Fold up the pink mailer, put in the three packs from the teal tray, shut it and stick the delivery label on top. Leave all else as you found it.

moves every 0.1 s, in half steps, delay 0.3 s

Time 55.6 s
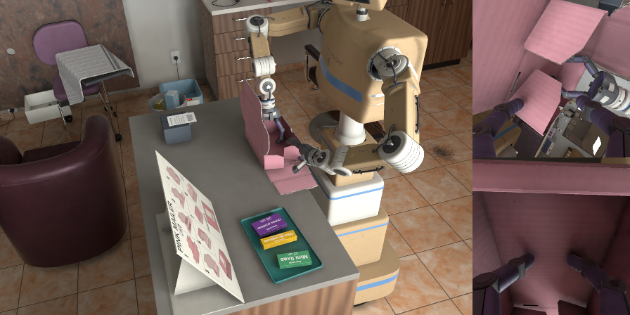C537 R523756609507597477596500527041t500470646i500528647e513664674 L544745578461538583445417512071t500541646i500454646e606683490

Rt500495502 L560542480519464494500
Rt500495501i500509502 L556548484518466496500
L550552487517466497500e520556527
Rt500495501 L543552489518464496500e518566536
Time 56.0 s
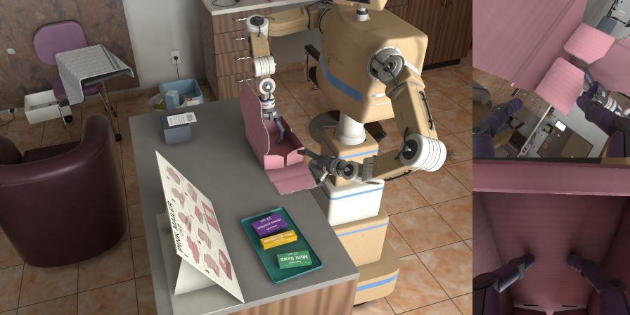C537 R523756609507597477596499527041t500470646i500528647e513664674 L555751571443532576440421488069t500541646i500456646e619685490

L534550491518464496500
Ri500508503 L527550490519464494500
L514542491518464496500
L504534491520464497500
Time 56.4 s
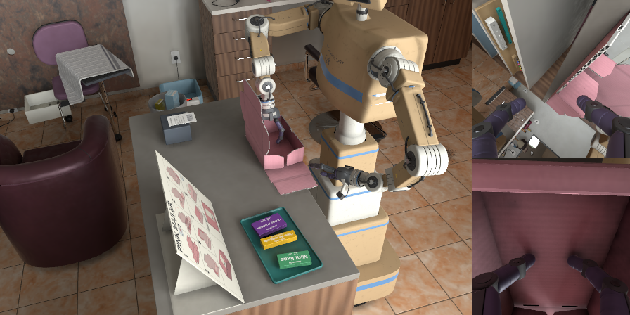C537 R523756609507597477596500527041t500471646i500529646e513664674 L565761567427525563444426464066t500541646i500459647e624695495

L491524488521466498500
L484516488518468499500
L486506495511480498500
L493500500
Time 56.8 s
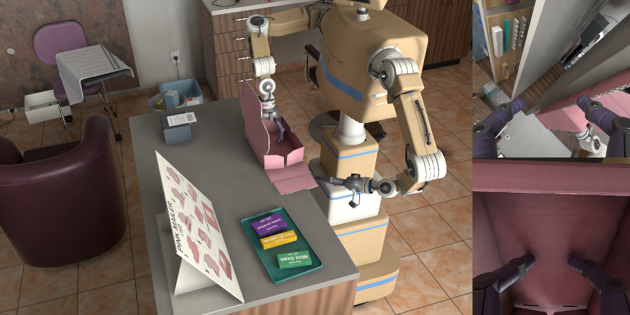C537 R523756609507597477596500527041t500471646i500529646e513664674 L568770563413520546453434441066t500541646i500459647e630709505

hold
hold
hold
Ri500509503
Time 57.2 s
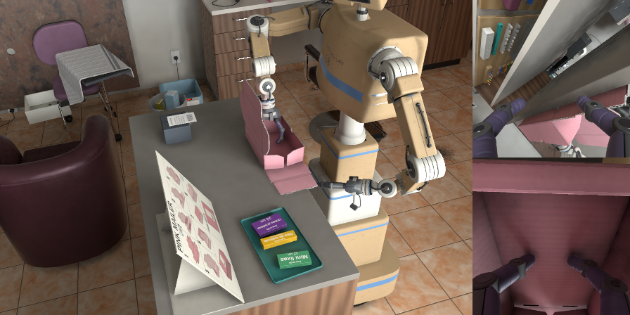C537 R523756609507597477596500527041t500471646i500529646e513664674 L566772561408517535462441429066t500541646i500459647e633713511

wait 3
L486492495506486499500
L474486488510476500500e517512517
L478486486509480502500e518506513
L490480487504492505500e514496501
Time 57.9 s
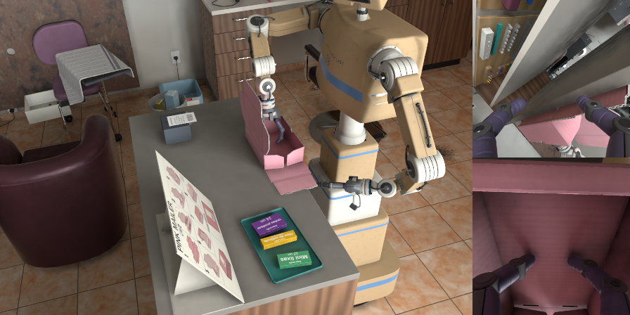C537 R523756609507597477596500527041t500471646i500529646e513664674 L566772561408517534463441428066t500541646i500459647e633713511

L495446496502502511500e511480481
Rt500495501 L497412508499510514500
L496402519494520508500
L495408531490530497500
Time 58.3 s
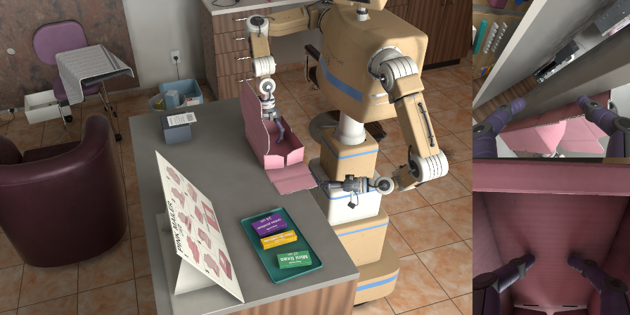C537 R523756609507597477596500527041t500471646i500529646e513664674 L562768558404513525472444422066t500541646i500459647e636714513

Ri500509504 L492422544486534492500t500501500
L491436556485536494500
L490452564486538495500
Ri500510504 L485466561485538496500
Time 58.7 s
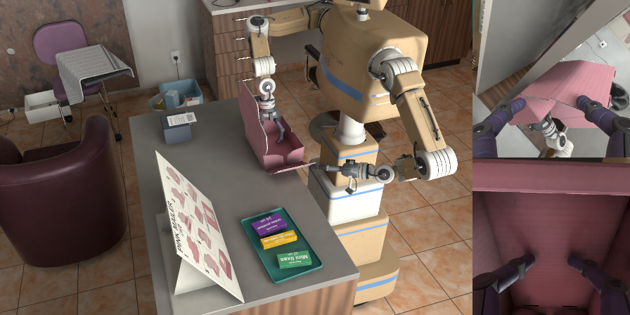C537 R523756609507597477596500527042t500471646i500529646e513664674 L561750562409513538462440430065t500541646i500459647e635702501

L466480552484538498500
L451488543484536495500
L448492534484530491500t500499500
Ri500511503 L455492524485526484500
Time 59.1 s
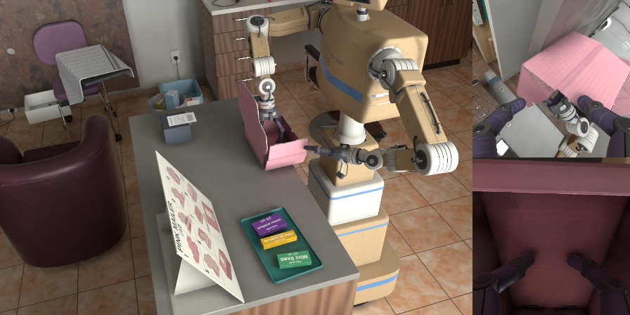C537 R523756609507597477596499527041t500471646i500528647e513664674 L558741575422522558444435448067t500542646i500459647e630693494

Rt500496502 L465494521485522476500
L473498517483518473500
L478504516481514469500
L481508516481512466500
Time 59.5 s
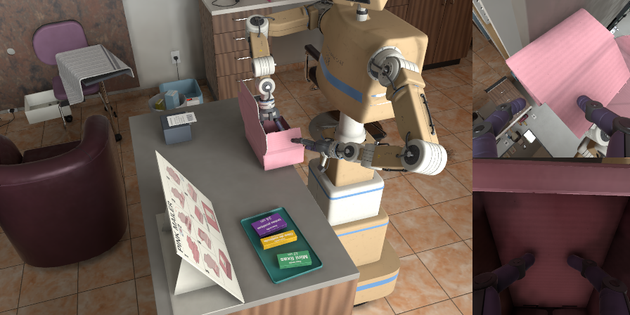C537 R523756609507597477596499527041t500471646i500529647e513664674 L548740582437534570430436468066t500542646i500459647e620690492

L486510512481508466500t500500501
Rt500495501 L490512510478506466500
L492512507476506465500e407480518
L492512507476506465500e399474525
